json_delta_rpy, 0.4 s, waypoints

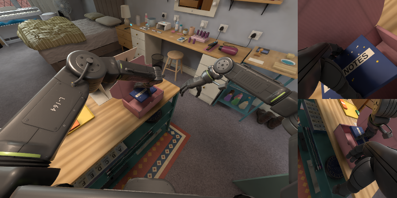R 538 -207 972, 0 0 -100, 11 99 0, 64, tips 13 1 104, 18 78 105, 4 78 105, -10 79 102, -23 79 90. L 617 50 908, -1 0 -100, -64 -77 1, 81, tips 13 18 99, 18 -95 100, 3 -95 101, -11 -95 100, -24 -91 84. Base. Camera 131 -12 1402, 65 4 -76, 5 -100 -1

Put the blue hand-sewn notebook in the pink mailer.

{"right": {"position": {"x": -0.9, "y": 1.3, "z": 0.8}, "thumb": {"thumb_x": 0.1, "thumb_y": -0.3, "thumb_z": 0.0}, "index": {"index_x": 0.0, "index_y": 0.1, "index_z": 0.0}, "middle": {"middle_x": 0.0, "middle_y": 0.2, "middle_z": 0.0}, "ring": {"ring_x": 0.0, "ring_y": -0.2, "ring_z": 0.0}, "little": {"little_x": -0.1, "little_y": 0.0, "little_z": 0.0}}, "left": {"position": {"x": 3.2, "y": -0.7, "z": 0.3}, "rotation": {"roll": -0.1, "pitch": -0.7, "yaw": 0.0}, "grip": 0.99, "thumb": {"thumb_x": -2.0, "thumb_y": -34.9, "thumb_z": 6.1}, "index": {"index_x": -0.3, "index_y": 25.1, "index_z": 5.0}, "middle": {"middle_x": 0.0, "middle_y": 11.0, "middle_z": 2.0}, "ring": {"ring_x": 0.9, "ring_y": 10.2, "ring_z": 2.9}, "little": {"little_x": 0.0, "little_y": -0.9, "little_z": -0.5}}, "base": {"forward": -0.1, "left": -0.1, "turn_left": 0.0}}
